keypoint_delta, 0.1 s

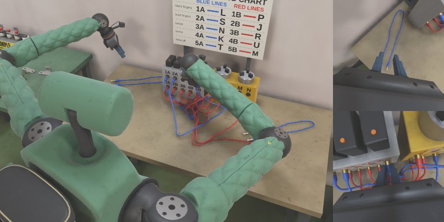R 118 957 1324, 20 87 44, 92 -1 -40, 12. L -263 895 1536, 42 91 8, 20 0 -98, 27. Base. Camera 1076, -2 65 76, 100 3 0

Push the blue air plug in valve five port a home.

R501502502513497499491498508 L500501501501499499501499499 B500500500
